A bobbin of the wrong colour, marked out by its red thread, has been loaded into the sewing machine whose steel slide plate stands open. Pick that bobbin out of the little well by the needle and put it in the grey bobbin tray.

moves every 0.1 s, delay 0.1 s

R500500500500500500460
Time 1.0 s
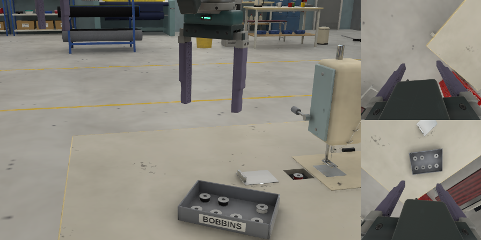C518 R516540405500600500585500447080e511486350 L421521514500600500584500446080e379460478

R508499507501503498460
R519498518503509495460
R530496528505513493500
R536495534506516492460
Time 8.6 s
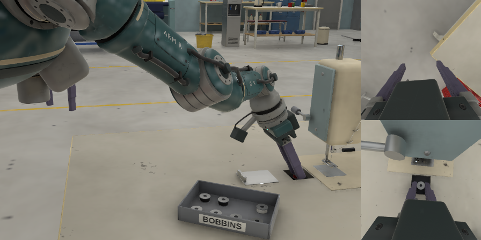C518 R568591452546588510522500402020e512529400 L421573514500600500584500446080e379512477

R477471485
R471474475
R467483465
R466493458
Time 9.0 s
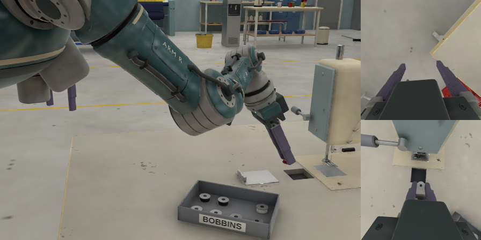C518 R558580445546588511522500402020e512538385 L421573514500600500584500446080e379512477

R467501455
R468503453e492512453
R469503454e492508453
R470503455
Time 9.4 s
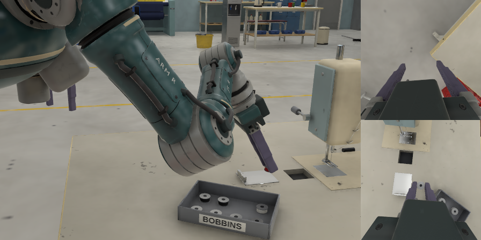C518 R547579430546588511522500402020e510543371 L421573514500600500584500446080e379512477

R473504461
R477503467
R485502477
R493501489
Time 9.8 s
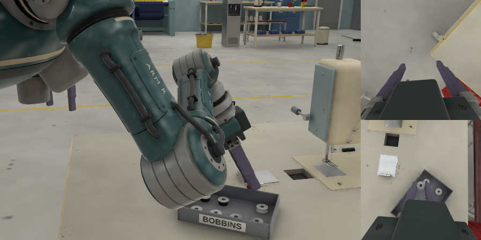C518 R536580413546588510522500402020e505544353 L421573514500600500584500446080e379513477

hold
hold
hold
R500510499
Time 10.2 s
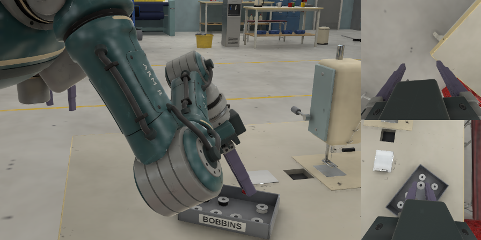C518 R535580411546588510522500402020e505544352 L421573514500600500584500446080e379513477

R500519499
R499522499
R499518500501500500500
R500513500
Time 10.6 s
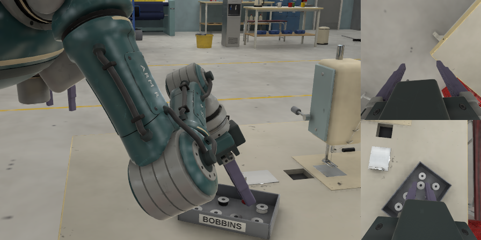C518 R535586411546588510522500402020e503544351 L421573514500600500584500446080e379513477

R500509500
R500505500
hold
hold
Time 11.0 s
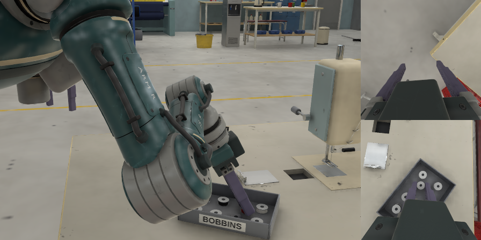C518 R535590411546588510521500402020e502545350 L421573514500600500584500446080e379513477

R499501500500500500510
R499501500500500500508
hold
hold
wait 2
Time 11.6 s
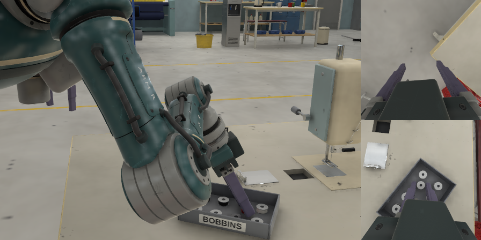C518 R535590411546588510521500402028e501545350 L421573514500600500584500446080e379513477

R501498500
R500489500
R500479500
R501467500
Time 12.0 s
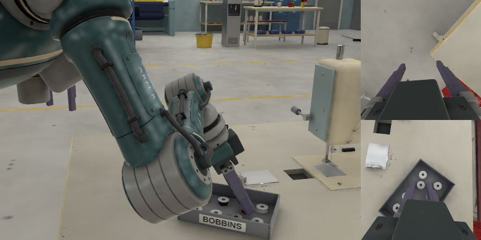C518 R534587411546588511522501402028e502545350 L421573514500600500584500446080e379513477

R501460500
R501461500e515495512
R500468501e519491511
R500474502e535475504
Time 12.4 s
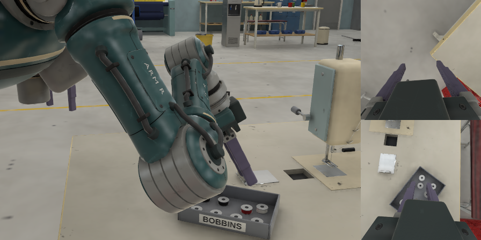C518 R534571411546588511522501402028e508542354 L421573514500600500584500446080e379513477

R501484500e533473499
R502493498e519482497
hold
R499500500
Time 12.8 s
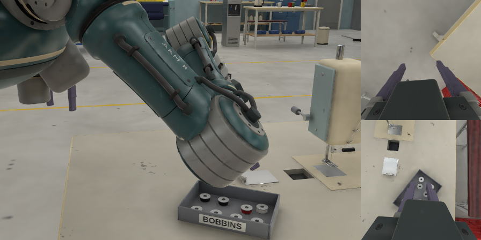C518 R535567411546588510521500402028e516535354 L421573514500600500584500446080e379513477

hold
hold
hold
hold
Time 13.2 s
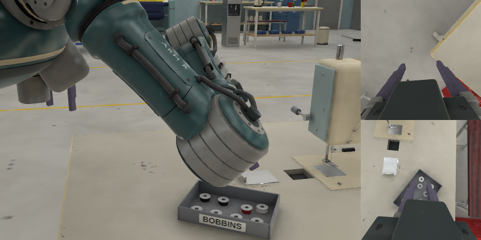C518 R535567411546588511521500402028e516535354 L421573514500600500584500446080e379512477

hold
hold
hold
hold
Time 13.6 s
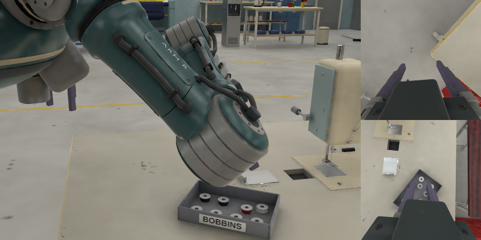C518 R535567411546588511521500402028e516535354 L421573514500600500584500446080e379512477

done
